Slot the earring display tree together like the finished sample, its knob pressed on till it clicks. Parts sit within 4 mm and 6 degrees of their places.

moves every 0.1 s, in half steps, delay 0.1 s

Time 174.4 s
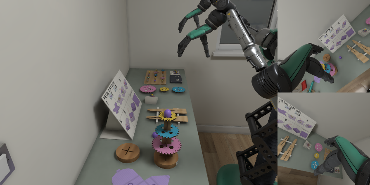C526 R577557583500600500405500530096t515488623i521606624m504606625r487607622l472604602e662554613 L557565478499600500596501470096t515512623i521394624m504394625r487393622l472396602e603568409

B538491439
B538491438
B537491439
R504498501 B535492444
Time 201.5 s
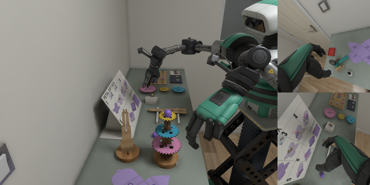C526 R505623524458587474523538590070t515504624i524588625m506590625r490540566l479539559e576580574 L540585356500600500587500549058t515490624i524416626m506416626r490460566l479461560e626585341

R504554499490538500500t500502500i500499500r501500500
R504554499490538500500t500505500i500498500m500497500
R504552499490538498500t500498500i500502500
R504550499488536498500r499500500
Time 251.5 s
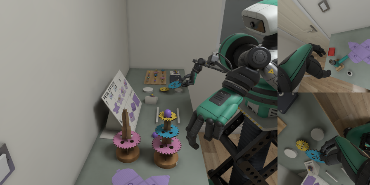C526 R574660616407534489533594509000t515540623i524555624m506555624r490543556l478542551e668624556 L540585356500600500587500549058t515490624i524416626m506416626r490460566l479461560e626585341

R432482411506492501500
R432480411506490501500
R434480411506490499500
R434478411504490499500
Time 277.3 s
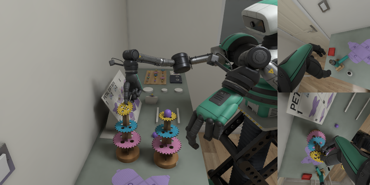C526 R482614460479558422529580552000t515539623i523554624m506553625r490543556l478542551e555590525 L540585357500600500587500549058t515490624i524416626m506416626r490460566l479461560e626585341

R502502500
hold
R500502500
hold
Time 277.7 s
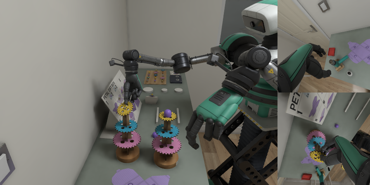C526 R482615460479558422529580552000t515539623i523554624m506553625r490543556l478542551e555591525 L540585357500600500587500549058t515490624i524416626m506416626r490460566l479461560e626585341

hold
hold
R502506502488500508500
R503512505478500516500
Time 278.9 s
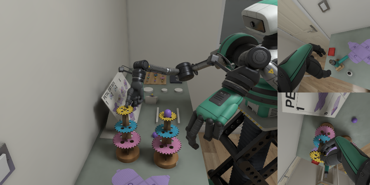C526 R482620460467521408506598520000t515539623i523554624m506553625r490543556l478542551e565609541 L540585356500600500587500549058t515490624i524416626m506416626r490460566l479461560e626585341

R500512502495498505500
R500514500498498502500
R500510498
hold
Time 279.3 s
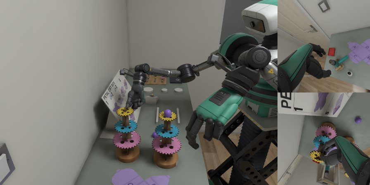C526 R482622460467517407503599517000t515539623i523554624m506553625r490543556l478542551e567613542 L540585356500600500587500549058t515490624i524416626m506416626r490460566l479461560e626585341

hold
hold
Rt500507498i499497499m500496498
Rt500499500i500499500m500499500
Ri500501500m500501500
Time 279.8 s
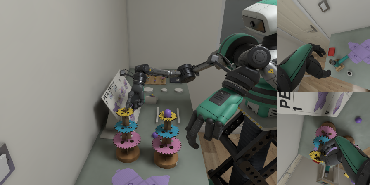C526 R482622460467517407503599517000t514538623i523554624m506553625r490543556l478542551e567613542 L540585357500600500587500549058t515490624i524416626m506416626r490460566l479461560e626585341

Rt500499500i500502500m500502500
Rt500499500i500503500m500503500
Rt500498500i500503500m500503500
Rt500494500i500506500m500508500r500498503l500498503
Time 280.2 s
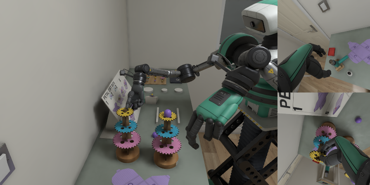C526 R482622460467517407503599517005t515536624i523556624m506555625r490543556l478542551e567613542 L540585357500600500587500549058t515490624i524416626m506416626r490460566l479461560e626585341

Ri500506500r500497504
Rt500496501i500505501r500498506l501498506
Rl500500504
Rt501499501i500502501r500500503l501500503
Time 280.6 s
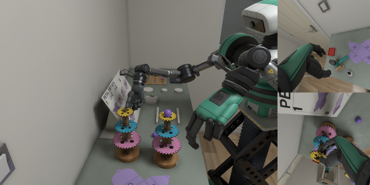C526 R482622460467517407503599517017t514531624i523562625m506563625r490540561l478540555e567613542 L540585357500600500587500549058t515490624i524416626m506416626r490460566l479461560e626585341

Rm500501500r500500502l500500502
Rr500500502
Rr500500502l500500502
Rr500500502
R501500504r500500502 L499500504t500497500i500503500m500503500
R507500518l501499501 L493504517502504500500t500495500i500505500m500505500
R513498539 L485508536504508501500m500505500
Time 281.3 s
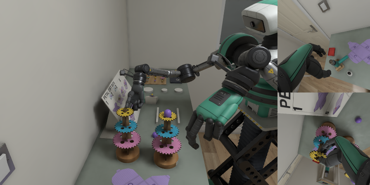C526 R482622460467517407503599517019t515530625i523564625m506564625r490540565l478540559e567613542 L540585357500600500587500549058t515490624i524417626m506417626r490460566l479461560e625585341

R516490564502496502500 L471514564506512499500t499500500i500501500m500501500
R510480582505492505500 L462518586506514499500t500496500i500502500m500503499r500500499l500500499
R491460584509486508500 L456522599508516500500t500499500m500502500r500501500l501500500
R474444576511482508500 L453524601510516500500t500497500m500502500r500500499
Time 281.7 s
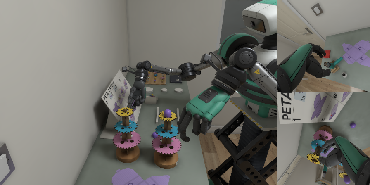C526 R485621471469518407501598518019t515530625i523564625m506564625r490540566l479539560e571612550 L534588368500600504591498542050t515486624i524421626m506421626r490460566l478461560e617588344

R464432568513482509500e471450500 L456526599510514500500t500493499i500505499m500504499r500500498l500500499
R462432566515482509500e469448492 L456526597508514500500t500499500i500501500m501500500r500499500l499500500
R465434564515482509500 L460524598506514499500t500501500m500499500r500500501l500500501
R467438561513482509500 L461522600504512501500l500500501
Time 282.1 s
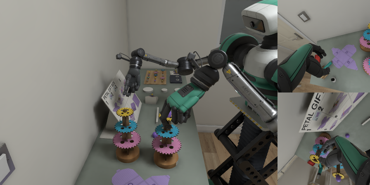C526 R479609486479524405493596526019t515530625i523564625m506564625r490540566l479539560e566603552 L525593388501599510594496533040t515481624i524425625m506425625r490460565l478461559e604593351

R476454546511486508500 L463524603502510502500i500499500m500499500
R484470527507492505500 L465524603500510502500
R494488511504496503500 L467526604498510502500
L469524604495508503500
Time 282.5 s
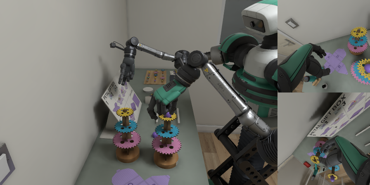C526 R474600495487530405485594532019t515530625i523564625m506564625r490540566l479539560e562594550 L517598408502599511597495525046t515484624i524423625m506423625r490460566l478461560e592596361

L473526605491508504500
L475526605491506504500e455496562
L479534604489506504500e461496563
L483540603491504504500e467502565
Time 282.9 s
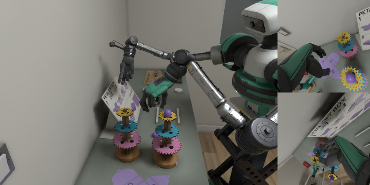C526 R474599496488530405484593532019t515530625i523564625m506564625r490540566l479539560e562593550 L511603429501600506598498520046t515484624i524423625m506423625r490460566l478461560e582597374

L490550600491504504500
L495558595493504503500
L501566588496506501500
L506574581498506502500
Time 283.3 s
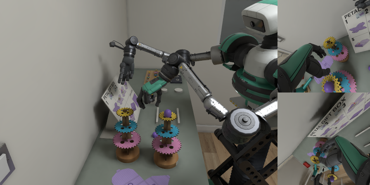C526 R474599496488530405484593532019t515530625i523564626m506564625r490540566l479539560e562593550 L508613449499600500599501517046t515484624i524423625m506423625r490460566l478461560e576598387

L511580576
L514582570500504500500
L517586567e505530538
L518590561500504500500e507530534
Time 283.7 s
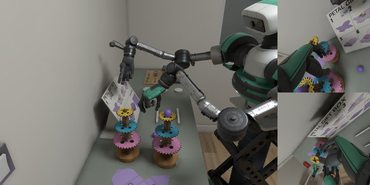C526 R474599496488530405484593532019t515530625i523564625m506564625r490540566l479539560e562593550 L510629464499600499599501513046t515484624i524423625m506423625r490460566l478461560e576604397

L521590559502504500500e509532535
L521590559
L521592557502502498500
L520592555502504498500
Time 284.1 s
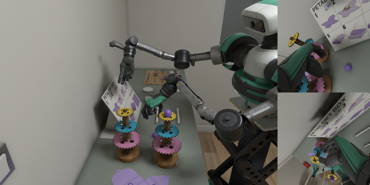C526 R474599496488530405484593532019t515530625i523564626m506564625r490540566l479539560e562593550 L513647477499600499599501511046t515484624i524423625m506423625r490460566l478461560e577610405

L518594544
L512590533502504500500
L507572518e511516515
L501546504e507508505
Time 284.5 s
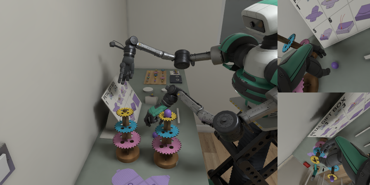C526 R474599496488530405484593532019t515530625i523564625m506564625r490540566l479539560e562593550 L517666486501600500600499509046t515484624i524423625m506423625r490460566l478461560e581617412

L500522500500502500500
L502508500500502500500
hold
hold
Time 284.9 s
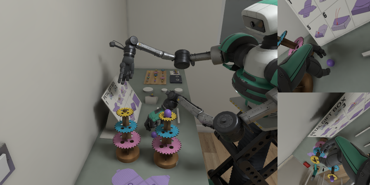C526 R474599496488530405484593532019t515530625i523564625m506564625r490540566l479539560e562593550 L517672487500600500600500507046t515484624i524423625m506423625r490460566l478461560e582618413

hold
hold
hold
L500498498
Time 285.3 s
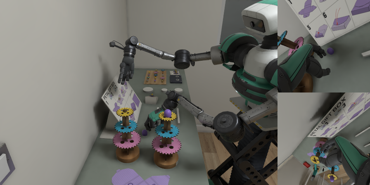C526 R474599496488530405484593532019t515530625i523564626m506564625r490540566l479539560e562593550 L517672487500600500600500507046t515484624i524423625m506423625r490460566l478461560e582618413

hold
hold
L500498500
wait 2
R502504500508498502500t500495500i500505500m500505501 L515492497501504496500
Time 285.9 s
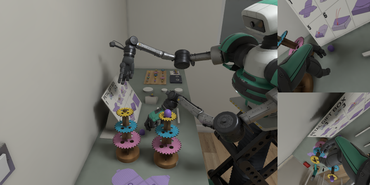C526 R474599496488530405484593532019t515530625i523564625m506564625r490540566l479539560e562593550 L517672487500600500600500507046t515484624i524423625m506423625r490460566l478461560e582618413

R506514501516494501500t500489500i500511500m500511501 L532482494504506493500
R516538499524492503500t500487500i500513500m500513500 L557470489504510489500
R527562499530488504500 L577462485505512487500
R533580500534488505500 L589456483505514485500e509506445
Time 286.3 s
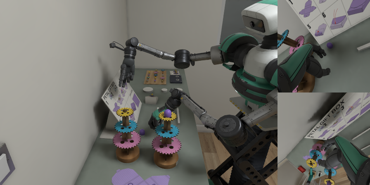C526 R476605496491541409481589542040t515519625i523575626m506575626r490540566l479539560e562593551 L525668485505600502600495502046t515484624i524423625m506423625r490460566l478461560e583619408

R532580502536486505500 L591454484507514483500e510504449
R533580500536486503500 L591454484506514483500e511502453
R529574500536488503500 L591454484506514483500
R529570496536488505500 L591454484505514485500
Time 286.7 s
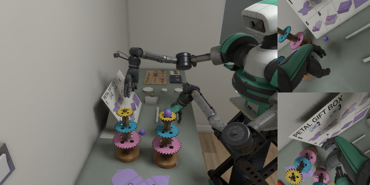C526 R482622497497562421473575560046t515517625i523577626m506577625r490540566l479539560e565598554 L543658483516599506599485492046t515484624i524423625m506423625r490460566l478461560e585620398

R527564495534488505500 L591456484506516483500
R527560495534488503500 L589456483506514483500
R526556495536488503500 L580460486505514485500
R524556493536488503500 L559470489505510487500
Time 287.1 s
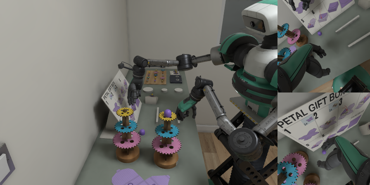C526 R488635497501579438466558574046t515517625i523577626m506577625r490540566l479539560e566600555 L561649480526596508595476482046t515484624i524423625m506423625r490460566l478461560e588621392

R522552490536488505500 L536482493502508490500
R522550490536488505500 L517492497
R522548490536488503500
R522546490534488503500
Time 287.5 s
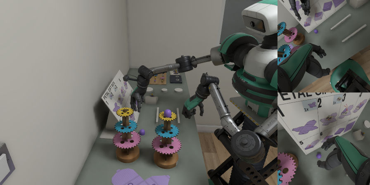C526 R493647496502592460458537583046t515517625i523577626m506578625r490540566l479539560e566602552 L568646478531595508593471478046t515484624i524423625m506423625r490460566l478461560e590622390

R520546490534488503500
R520548490536488505500
R520552492536490505500e487500471 L500498500
R516560491532490504500e484492470
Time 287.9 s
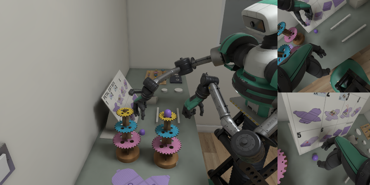C526 R497657495502599483450515585046t515517625i523577626m506578625r490540566l479539560e564603547 L568646479532595508593471478046t515484624i524423625m506423625r490460566l478461560e590622390

R511566494526492503500e482488468
R507560497518494502500e487492475
R502542498e493498482 Le496494497
R500522500
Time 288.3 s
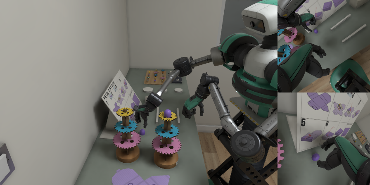C526 R499669494500600500446500584046t515517625i523577626m506578625r490540566l479539560e561602542 L568646479532595508593471478046t515484624i524423625m506423625r490460566l478461560e590622390

hold
hold
hold
hold
R502502498500484500500t500501500i500498500m500498500
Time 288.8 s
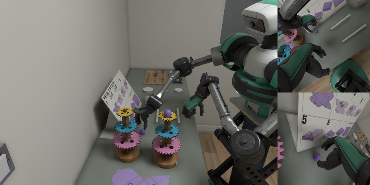C526 R499671494500600500446500584046t515517625i523577626m506578625r490540566l479539560e561602541 L568646479531595508593471478046t515484624i524423625m506423625r490460566l478461560e589621390

R502506498500470500500
R502512500500462500500
R502518500500464500500
R502528500500476500500
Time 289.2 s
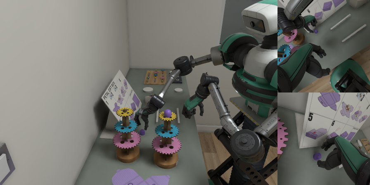C526 R499672494500600500430500572043t515517625i523576626m506576625r490540566l479539560e562601544 L568646479531595508593471478046t515484624i524423625m506423625r490460566l478461560e589621390

R502538498
R502538498
R500530498t500503500i500497500m500498500
R500516500t500506500i500495500m500495500
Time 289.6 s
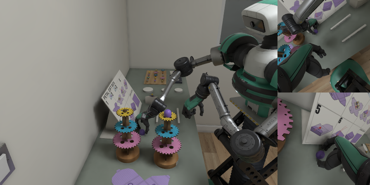C526 R499679494500600500425500566043t515518625i523576626m506576625r490540566l479539560e563603545 L568646479532595508593471478046t515484624i524423625m506423625r490460566l478461560e589622390

R500506502i500495500
R500494502t500505500i500495500m500495500
R500482502t500505500i500494500m500495500
R500468500t500505500i500494500m500495500
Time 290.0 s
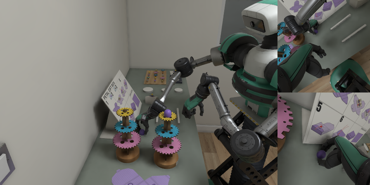C526 R499680494500600500425500566031t515524625i523570626m506570625r490540566l479539560e563604545 L568646479531595508593471478046t515484624i524423625m506423625r490460566l478461560e589621390

R500462500t500505500i500494500m500495500
R500472500t500506500i500494500m500495500
R500488500t500505500i500494500m500495500
Rt500506500i500494500m500495500
